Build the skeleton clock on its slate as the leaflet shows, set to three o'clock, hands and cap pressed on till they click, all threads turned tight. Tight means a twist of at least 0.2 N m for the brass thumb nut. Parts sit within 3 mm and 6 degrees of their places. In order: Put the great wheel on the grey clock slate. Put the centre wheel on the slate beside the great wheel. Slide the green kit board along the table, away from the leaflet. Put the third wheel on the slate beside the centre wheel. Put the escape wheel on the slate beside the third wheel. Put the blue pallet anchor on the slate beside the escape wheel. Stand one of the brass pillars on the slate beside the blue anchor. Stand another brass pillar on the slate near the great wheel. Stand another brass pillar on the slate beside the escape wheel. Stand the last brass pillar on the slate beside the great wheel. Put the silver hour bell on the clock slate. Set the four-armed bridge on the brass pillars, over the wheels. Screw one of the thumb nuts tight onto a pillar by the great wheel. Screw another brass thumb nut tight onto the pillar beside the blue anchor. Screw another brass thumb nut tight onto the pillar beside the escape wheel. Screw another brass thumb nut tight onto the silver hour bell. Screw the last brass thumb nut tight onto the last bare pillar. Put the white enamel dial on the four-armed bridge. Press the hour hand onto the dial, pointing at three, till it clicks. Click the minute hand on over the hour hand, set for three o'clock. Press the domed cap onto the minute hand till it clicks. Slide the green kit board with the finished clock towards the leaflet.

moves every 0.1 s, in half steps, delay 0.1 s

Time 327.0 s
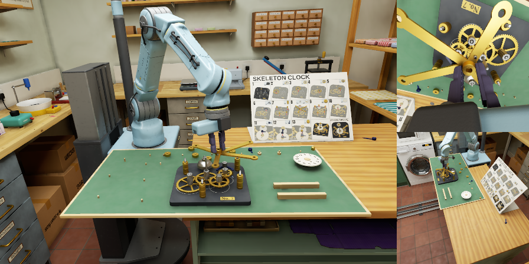C523 R510588424507599487411501455019e465498487

R464514507
R484510504
R494502500
hold
hold
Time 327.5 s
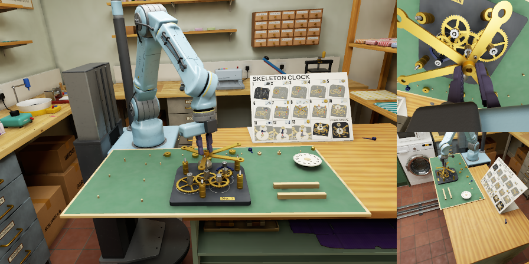C523 R503590425507599488411500455019e461496489

hold
R500500500
R500504500
R500508500
R500510500
R500510500
R500510500
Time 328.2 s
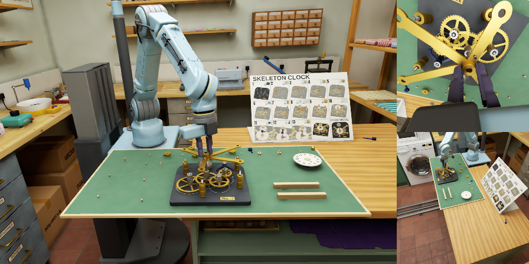C523 R503592425507599488411500455019e461497488

R500510500
R500510500
R500508500
R500508500
R500510500
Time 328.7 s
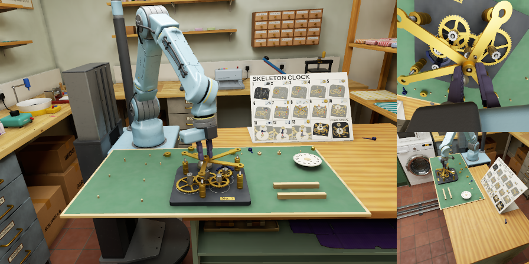C523 R503595425507599488411500455019e462497487

R500510500
R500510500
R500510500
R500510500
R499510503
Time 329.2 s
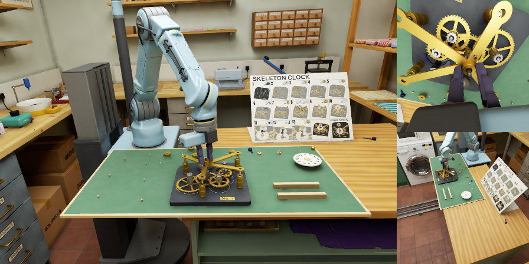C523 R503598425507599488411500455019e463499485

R499510503
R500510500
R500510500
R500510500
R500508500500498500510
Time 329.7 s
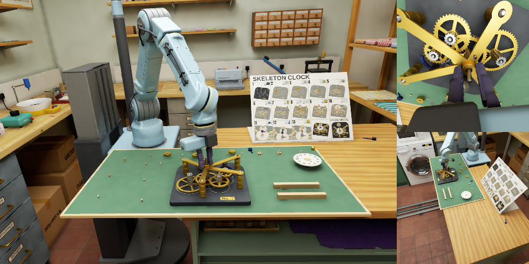C523 R503601425507599488411500455019e464500484

R500504500500498500506
R500500500
hold
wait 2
R502498499
R503492501
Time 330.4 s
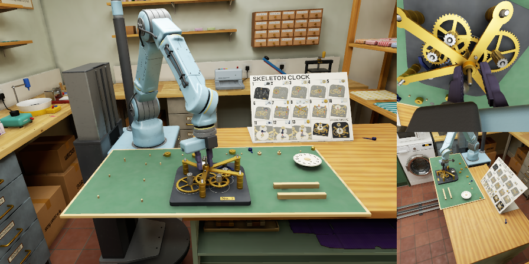C523 R503602425507599488411500454025e464500483

R503474501
R500452500500500500510
R500428500
R500416504500498500500
R496434519500488500500
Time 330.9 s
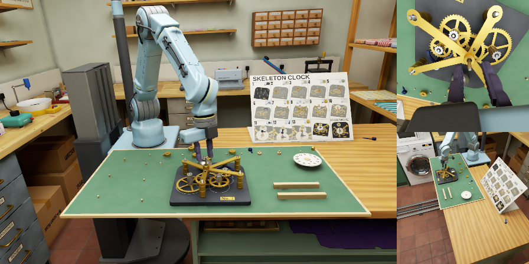C523 R503592425507599488411500454032e462497488

R491468533501472502500
R487502550503452503500
R483524568506436504500
R479542581504422505500
R478552588504412505500
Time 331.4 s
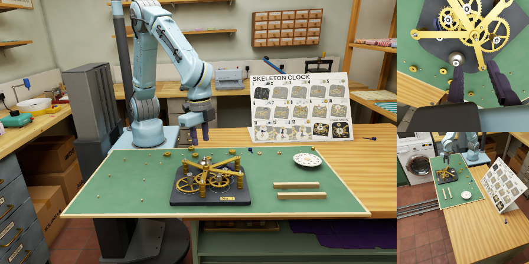C523 R500585436508599492432500427035e455491496

R478556588504410505500e478494504
R477556586502410506500
R474558585500410506500
R476556584498412507500
R478552577498418507500
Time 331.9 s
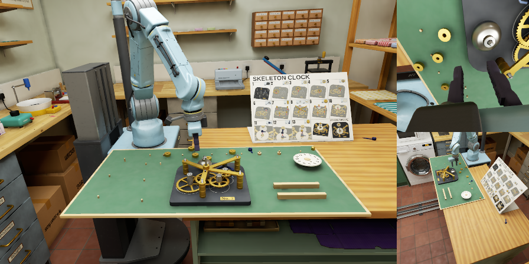C523 R494601460505600500511499401035e451490498

R481546569500428504500
R484536553500442504500
R490524536499462503500
R496512519500480500500
hold
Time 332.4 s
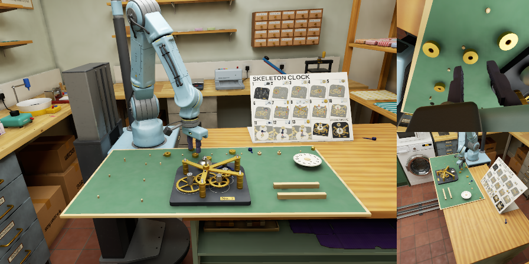C523 R489612476500600500566500425035e454490497

hold
hold
R503506497
R506512493498502501500
R506514493
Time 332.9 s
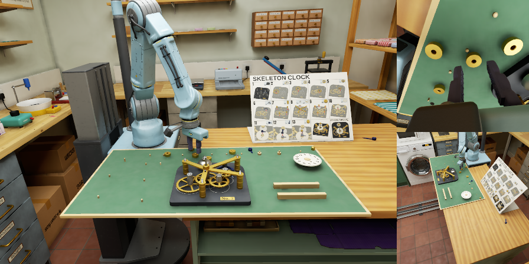C523 R489613477500600500568500427035e454491497

R504512499500500500500
R500516500
R500520500
R502516499
R501508497
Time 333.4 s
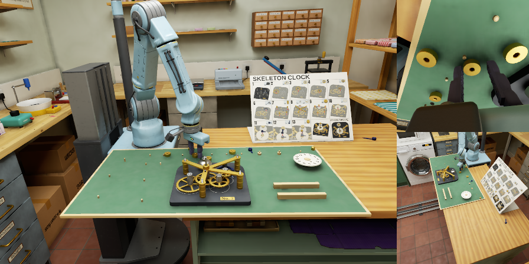C523 R490618476500600500568500426035e458493493

hold
hold
R500500500500500500465
hold
hold
hold
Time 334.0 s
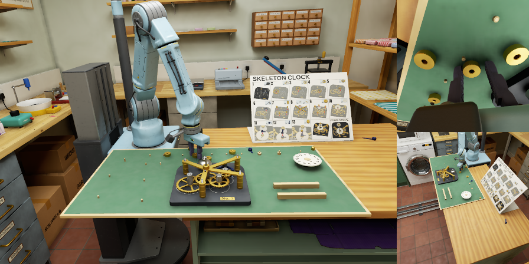C523 R490619476500600500568500426027e459494492

hold
hold
hold
hold
R500480500
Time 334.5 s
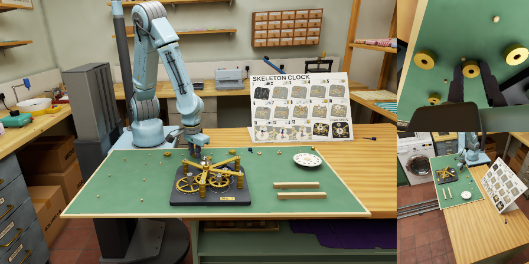C523 R490619476500600500568500426024e459494492

R499458498
R499438492500494500500
R501430480500484500500
R502426461500474500500
R503430441500466500500
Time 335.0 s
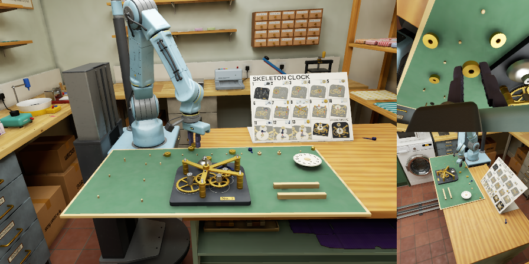C523 R490604473500600499573500432024e450489500

R504444421500462500500
R504462409500460500500
R504476404500462500500
R505484400500462500500e486528430
R504488398500460500500
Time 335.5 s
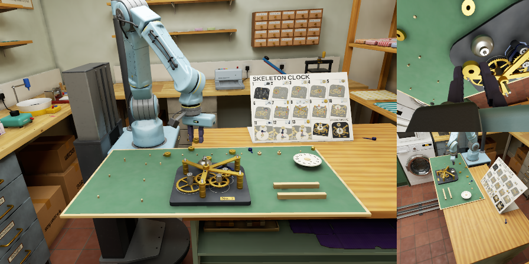C523 R491592450500600500592500462024e445490496

R504490398500460500500
R505490400500462500500
R505490400500462500500
R505496400500462500500
R504504402498462501500
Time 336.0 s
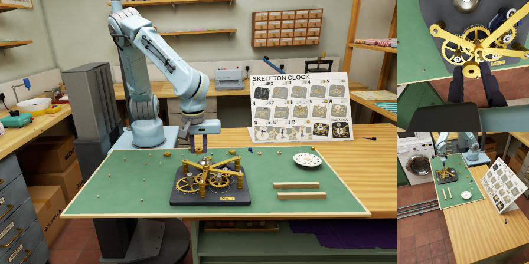C523 R493589422500600500600500498024e442500476

R503522418497466499500
R503536435499470498500
R502540461500476500500
R502534482500484500500
R500518496500492500500
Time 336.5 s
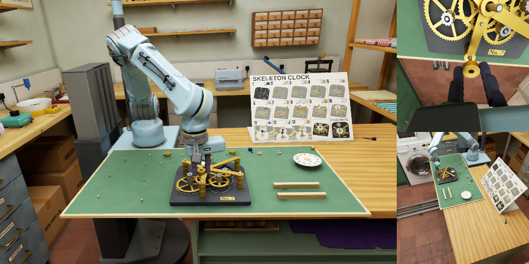C523 R494597404500600500597500526024e444513461

R500506500
hold
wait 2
R500502500
R502504499
R502508499
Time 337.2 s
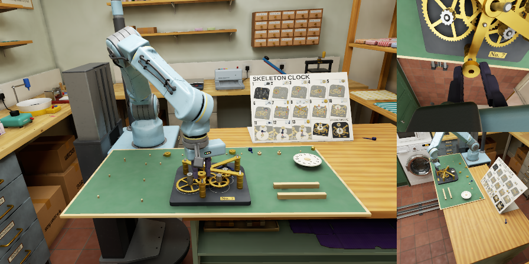C523 R494599404500600500596500528024e444515460

R500510500
R500512500
R500510500
hold
R500500500
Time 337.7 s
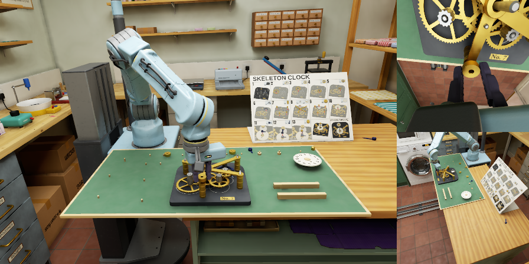C523 R494601404500600500596500528024e444516459

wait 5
R498500507500544500500
R498500511500588500500
R499500513500602500500
R501500515500606500500
R503500514500608500500
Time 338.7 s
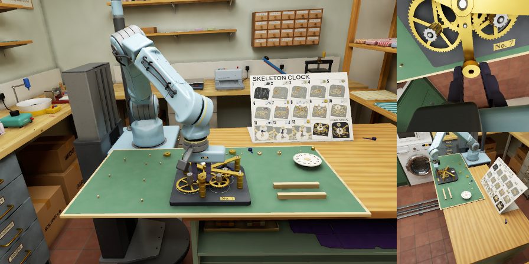C523 R494601405500600500597500477024e447513462

R507500512500608500500
R509500512501608502500
R511500511501610502500
R512500508501610502500
R513502506501610502500e532498511
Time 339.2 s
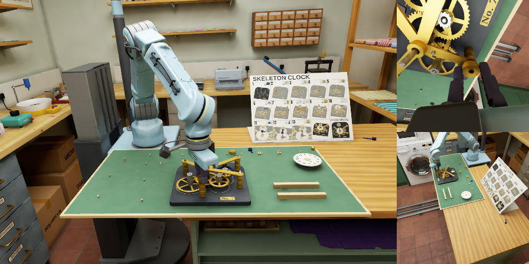C523 R496601408500600500532500405024e456510467

R514502503500612500500
R513502499500612500500
R514502497501612502500
R512502493501614502500
R510502492500618500500
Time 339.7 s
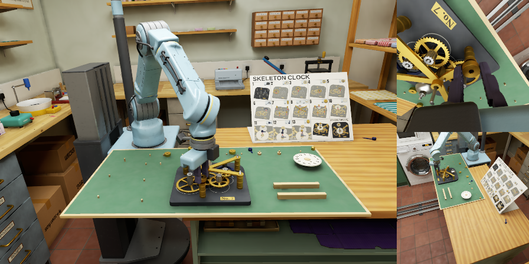C523 R499601408500600499435500424024e465510470

R507502489500616500500
R504502488500616500500
R501502487500616500500
R499502485500616500500
R495502487500616500500
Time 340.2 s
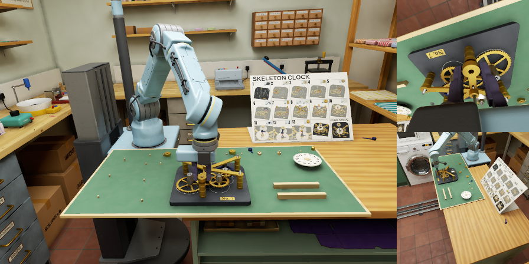C523 R500601405500600500403500524024e475512473

R491502488500616500500e529514504
R489502489501618502500e527514505
R486502490501618502500
R485502493500616500500
R484502497500616500500
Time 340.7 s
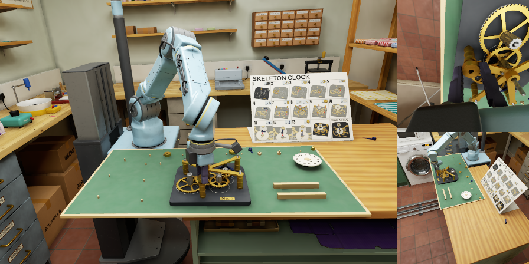C523 R499601402500600500477500597024e484516475

R483502500501616502500
R484502502501616502500
R483502506501616502500
R486502508499616503500
R487502511499618503500
